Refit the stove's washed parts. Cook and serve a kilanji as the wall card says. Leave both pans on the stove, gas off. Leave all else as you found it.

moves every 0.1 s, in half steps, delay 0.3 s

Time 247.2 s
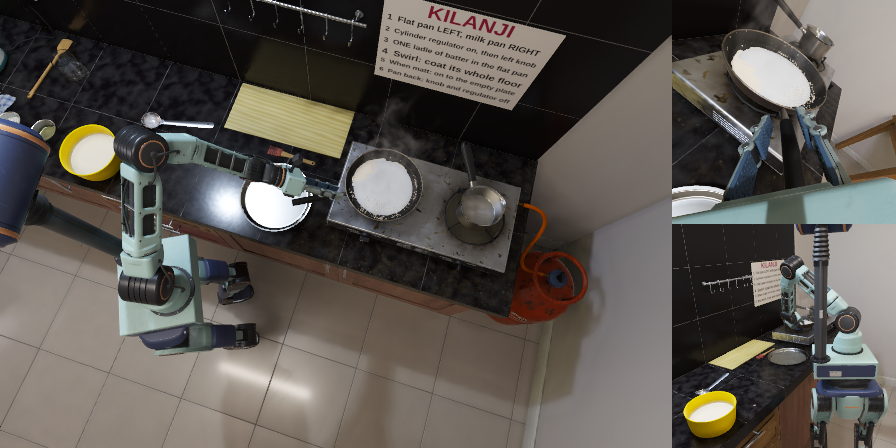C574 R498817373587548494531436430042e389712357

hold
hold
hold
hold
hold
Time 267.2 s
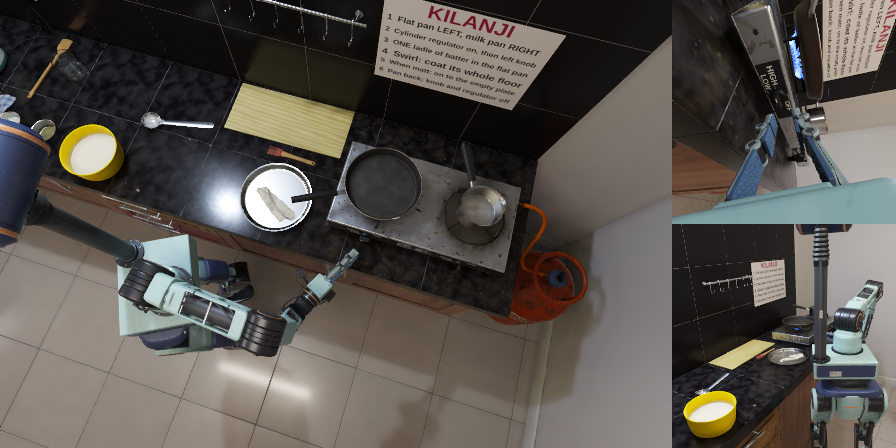C574 R512842324569510572504401510027e458749260

R523506531
R522504526
R513502515
hold
hold
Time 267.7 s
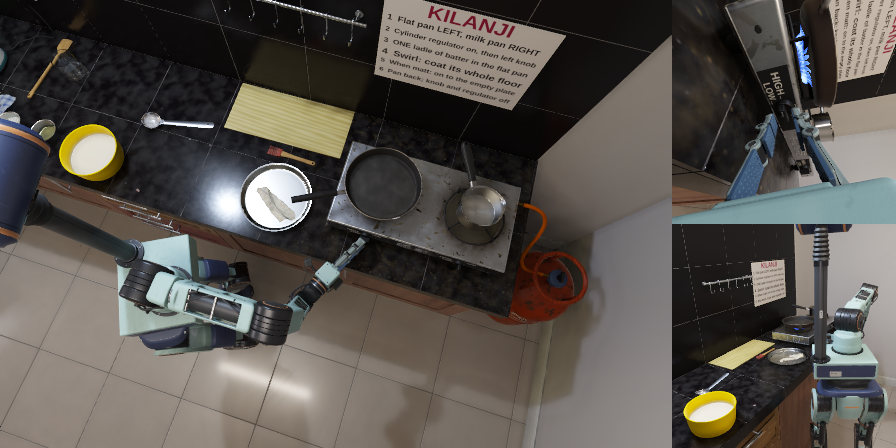C574 R519846336568509573503401510027e461754266

R500500500500500500481
hold
hold
hold
R502500499500500500496
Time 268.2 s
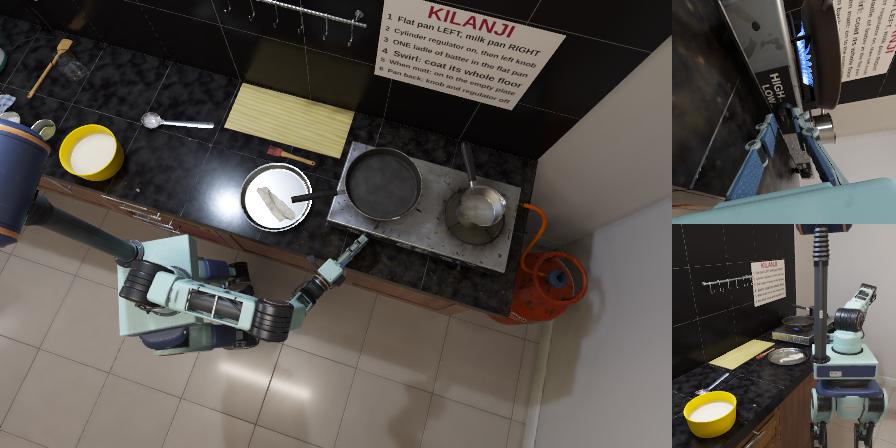C574 R520846337568509573503401510023e461754267

hold
hold
R502500499498500501504
hold
hold
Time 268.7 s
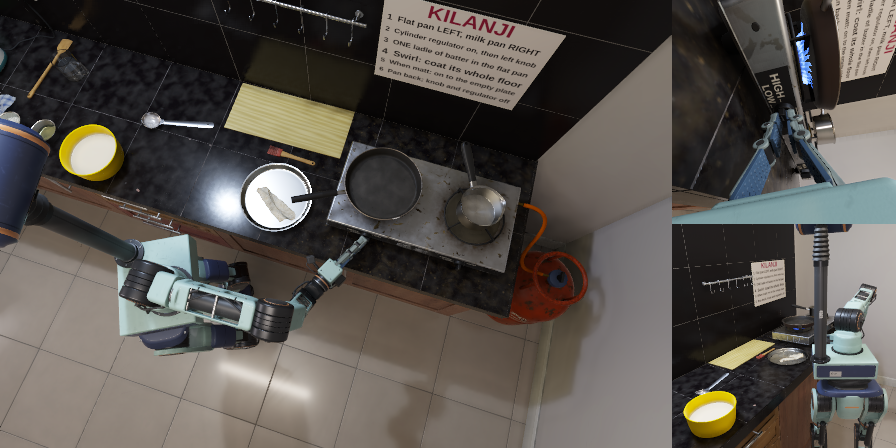C574 R520846337568509573503400509010e461754267

hold
hold
R502500499502502509500
R502500499508502519500
R503498500511504530500
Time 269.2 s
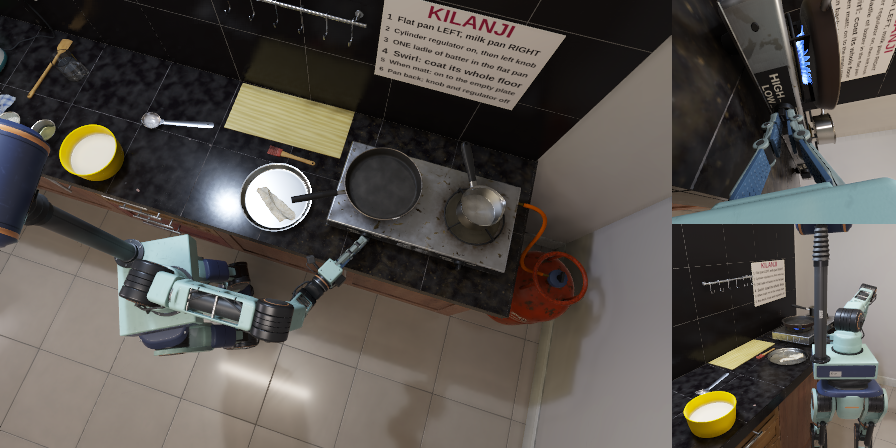C574 R520846337568509573503400509010e461754267

R503498500515504537500
R503498500520504546500
R503498500526506557500
R504498502529506567500
R504498502530504571500
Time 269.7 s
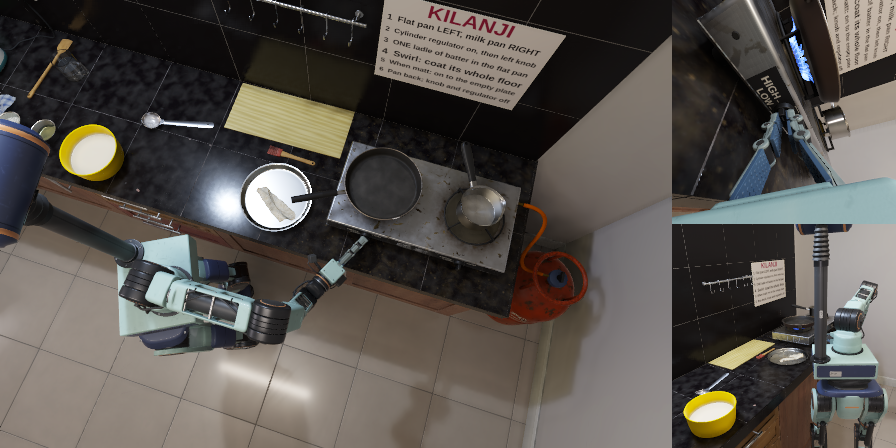C574 R520845337566518573528404499010e459747265

R504498502530502574500
R504500502530502574500e489488480
R503500503527502568500e494504479
R504500505525504562500
R504500505522504552500
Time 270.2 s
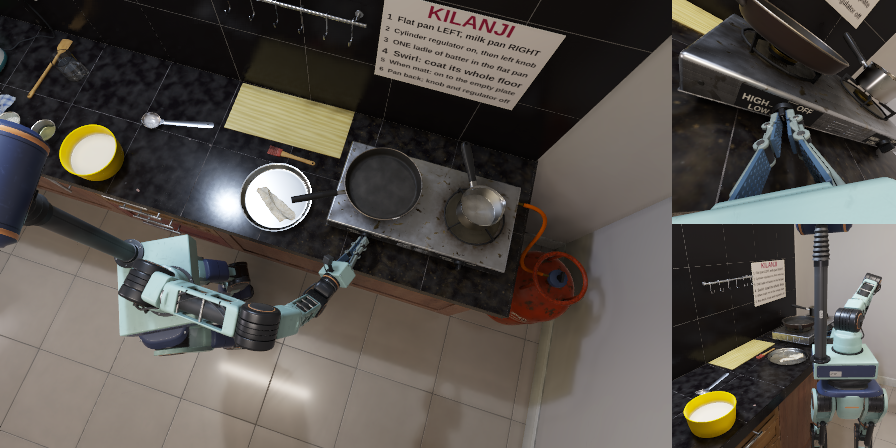C574 R521845336549538578579443477010e455738261

R502500506519502542500
R502502506514502533500
R501502504510502525500
R499502506507502515500
hold
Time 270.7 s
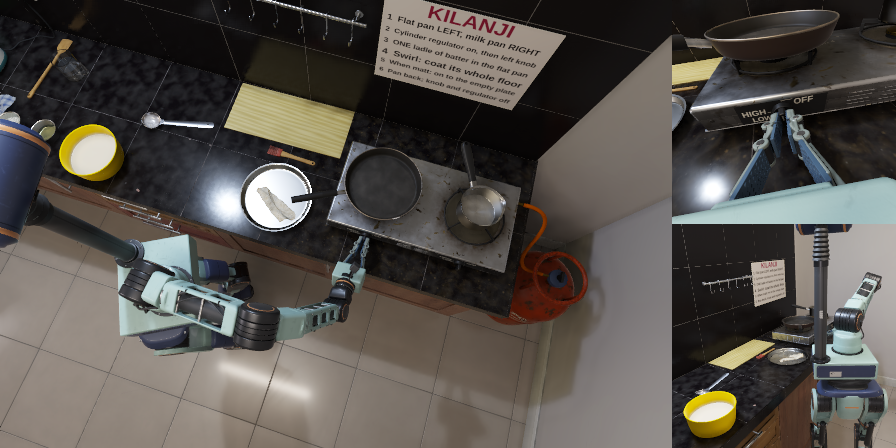C574 R522844336530543585595493470010e456739264

hold
R500500500500500500500
hold
hold
hold
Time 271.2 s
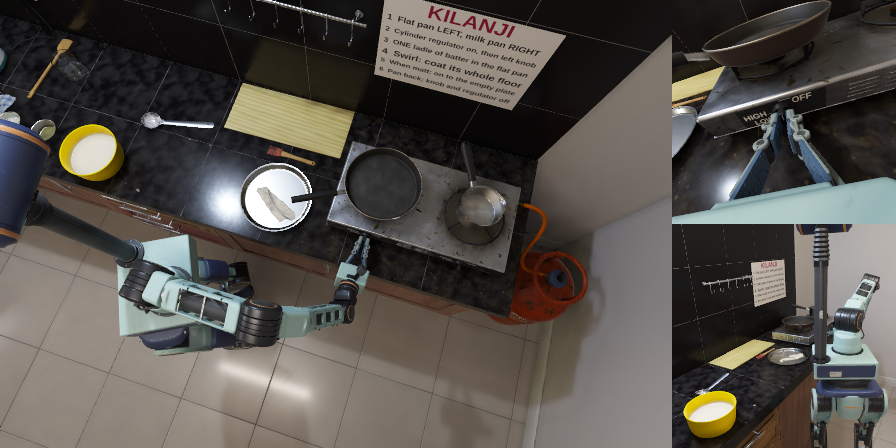C574 R522844336527543586595501469010e457740264

R501500502501502502520
hold
hold
hold
R499500498
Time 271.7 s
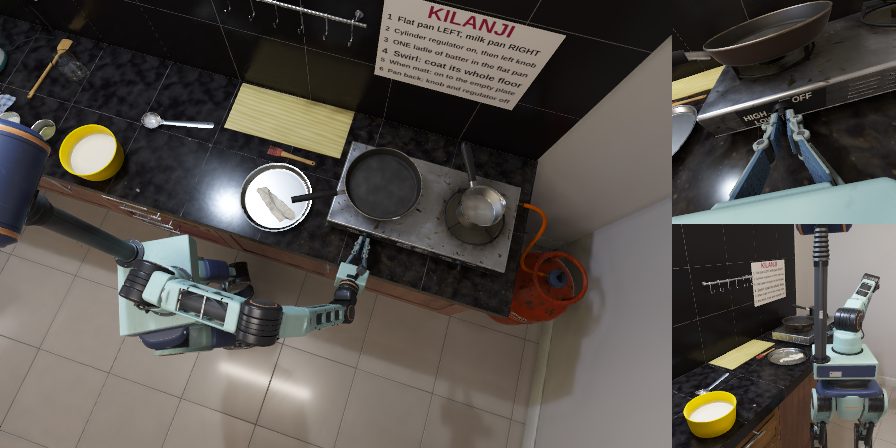C574 R522844336527543586595501469013e457740264

R493490485503500503500
R485474466501498502506
R476442471495488488500
R471410493487474475500
R471392521482466466500
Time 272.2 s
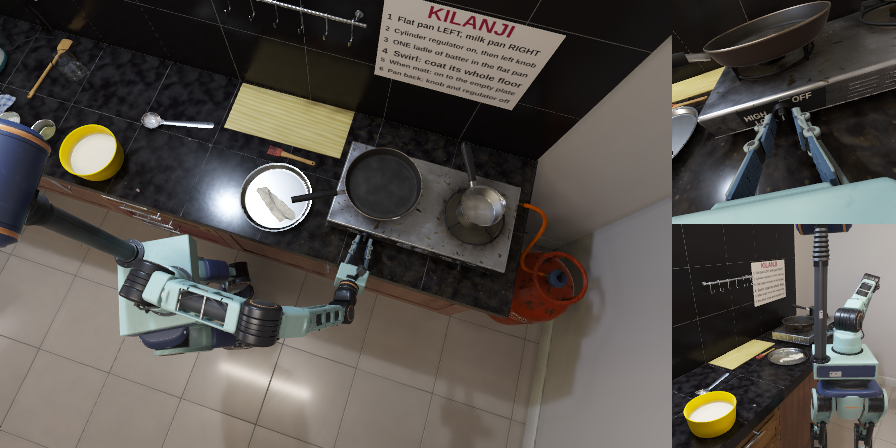C574 R521843333527543586595503469030e455737263

R472386541480462460500
R472388548479460458500
R474390550479458458500
R474398550476452455500
R474410550473446452500
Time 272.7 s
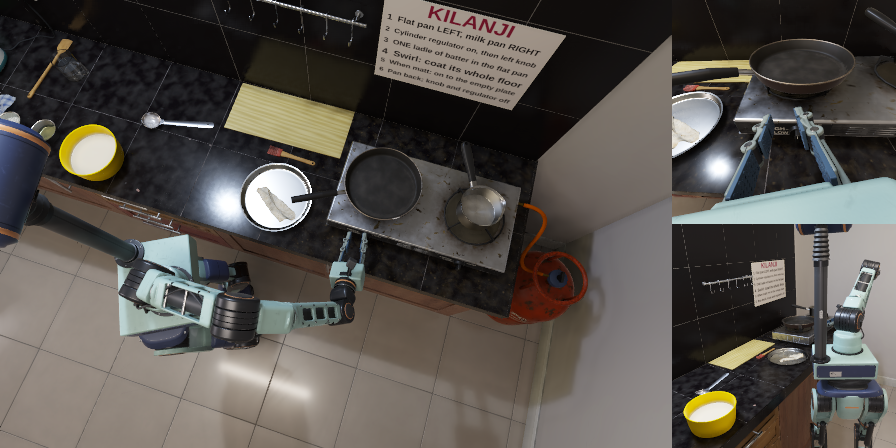C574 R514817336517549585596472497036e443713270

R476438546473440452500
R480472539474438456500
R482492538474436459500
R477500545474434459500
R472502551475432461500
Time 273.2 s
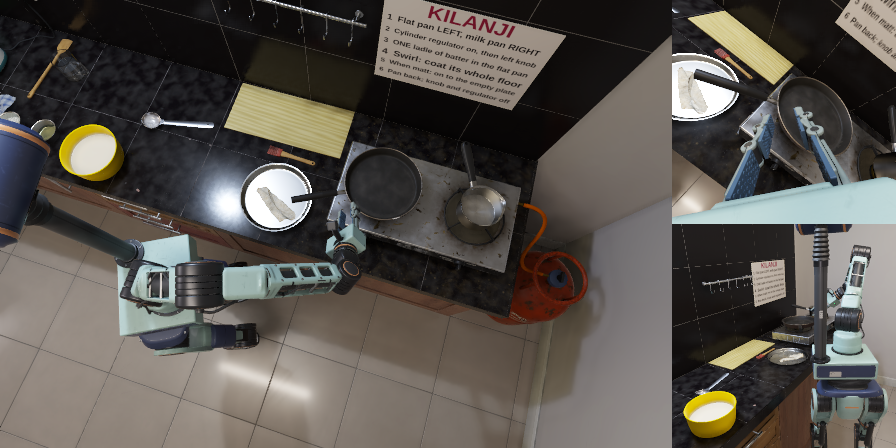C574 R507794349502565576565441549036e433701283

R470502555475432463500
R470502558476430465500
R469502559476430468500
R469502559475428469500
R470500561475428469500
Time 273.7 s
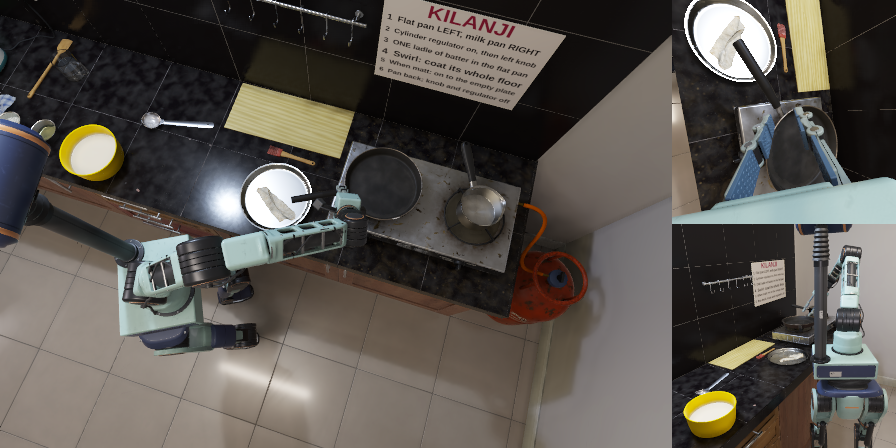C574 R501794362487584553498446584036e434702296

R470500561476428471500
R469502559474428472500
R473502556476434473500
R477500550477440475500
R480500539482452481500
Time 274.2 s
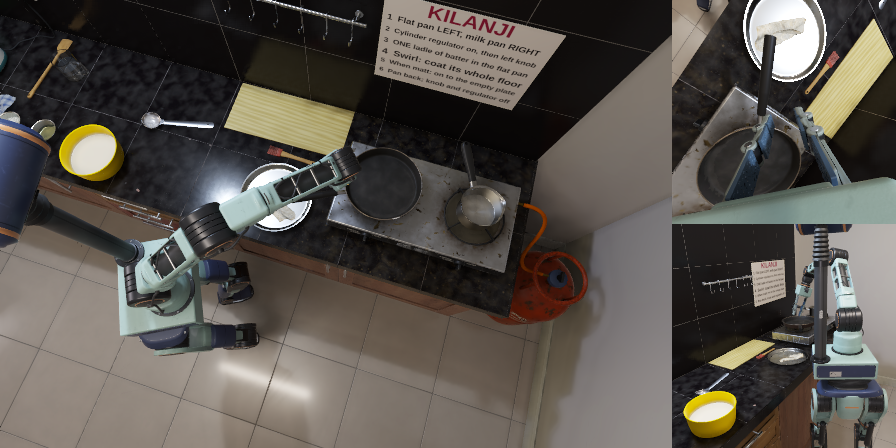C574 R492794379487597521430476567036e433705314

R486500527487468487500
R493500514494482492500
hold
R500500500
hold
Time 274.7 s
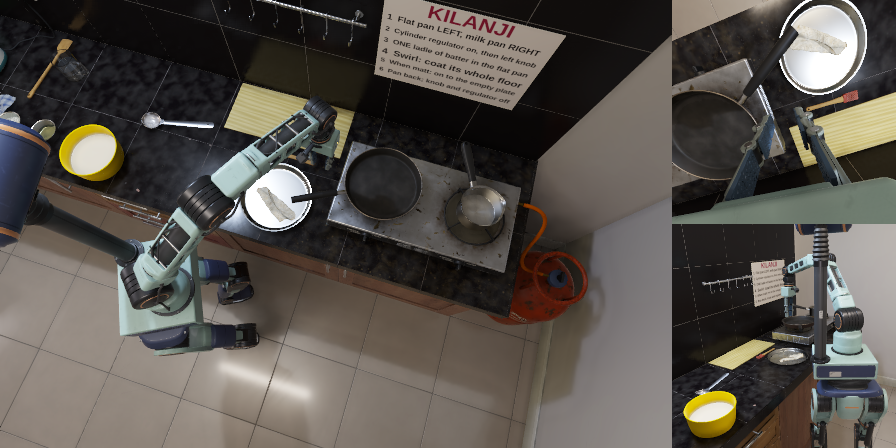C574 R487794390499600500405499532036e430707325

hold
B501499500
B505497500
B509495500
B514493500
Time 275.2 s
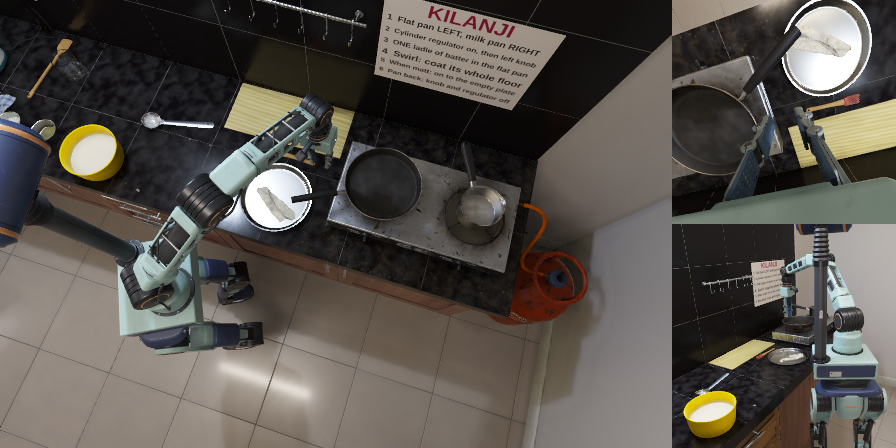C574 R487794390500600500405500530036e430707325

B518490500
B522488500
B527485500
B530483500
B534481501
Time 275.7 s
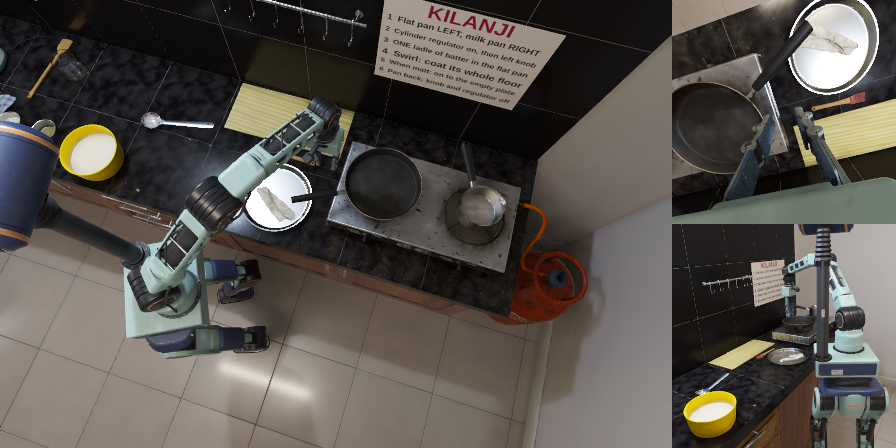C574 R494794388500600500405500531036e439707322

B538480501
B542477500
B545475500
B548473500
B551472500
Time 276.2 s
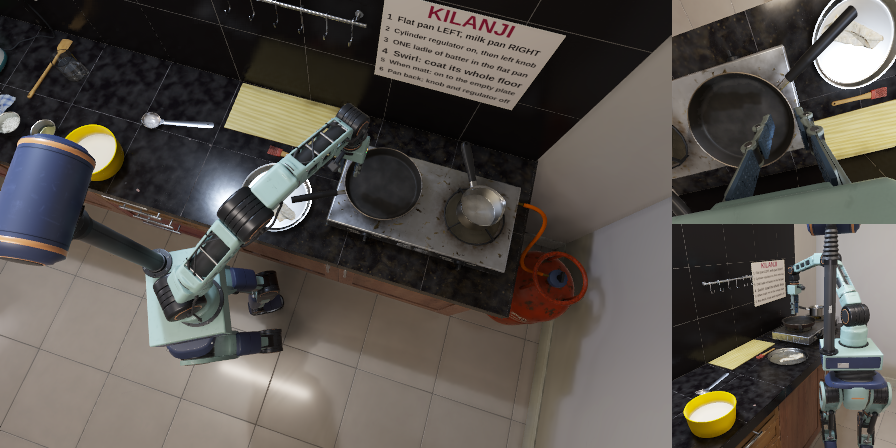C574 R514794382500600500405500530036e459707315

B553471500
B555470501
B558468501
B560467501
B562466500
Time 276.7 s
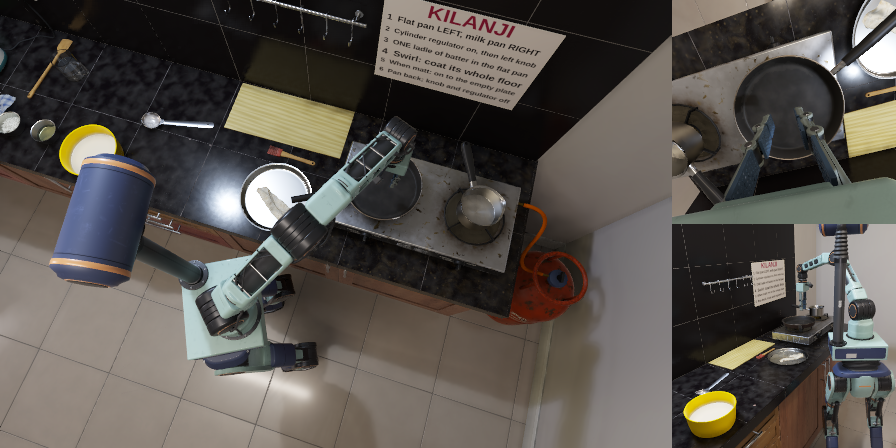C574 R544794372500600500405500530036e490707306

B563465500
B564464500
B565464501
B565465501
B565464501
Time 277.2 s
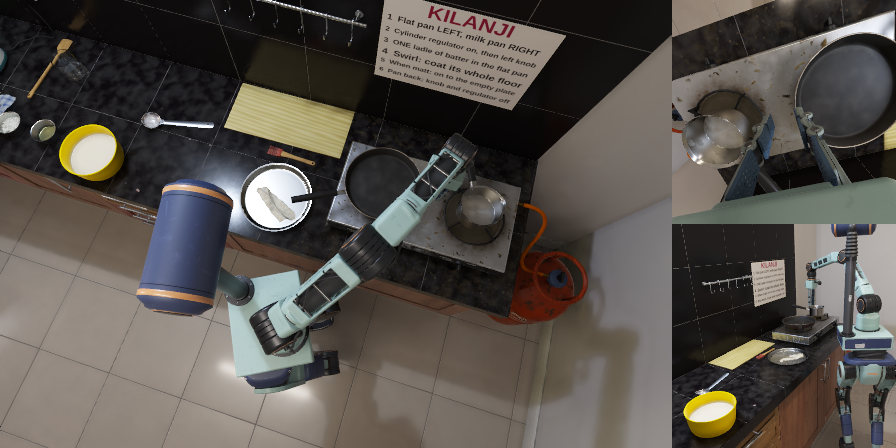C574 R580794361500600500405500530036e527707294

B565464500
B565464500
B564465500
B563465501
B562466501
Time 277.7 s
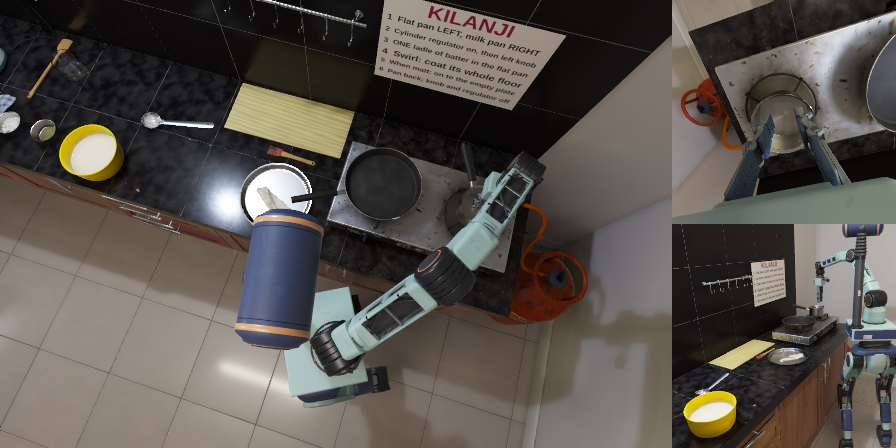C574 R619794349500600500405500530036e566707282

B561467500
B558468500
B556468500
B555469501
B552471501
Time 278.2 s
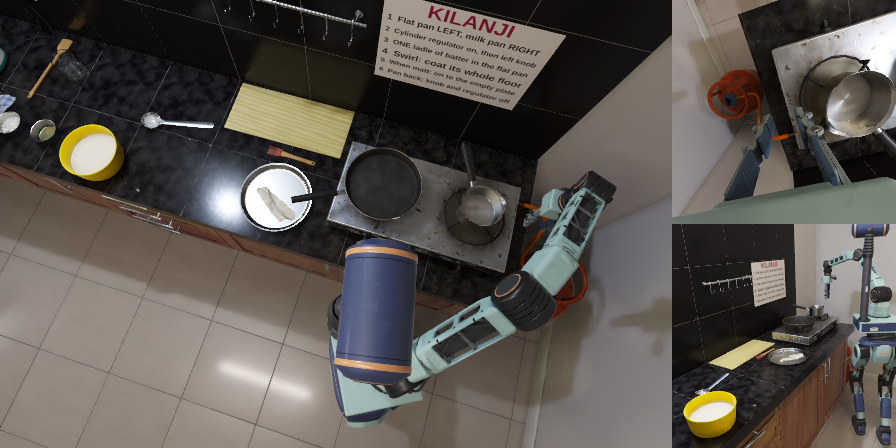C574 R656794338500600500405500530036e602707271

B550473500
B546475500
B542477500
R498500501 B539479500
B535481500
